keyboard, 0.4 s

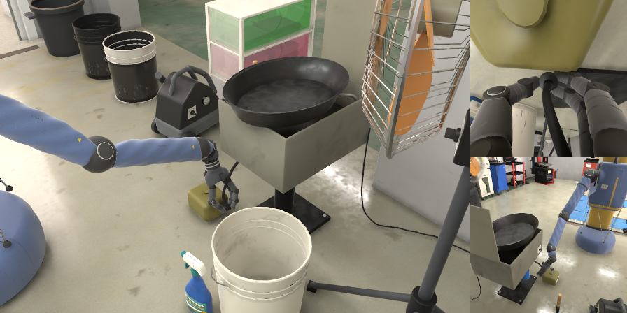R -60 1301 1386, 29 89 -34, 77 0 64, 24, tips 0 -27 176, 15 22 178, -15 17 177. Camera 1388, -1 60 80, 100 2 0

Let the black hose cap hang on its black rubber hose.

> d4 f6 w3 i1 j1 x16
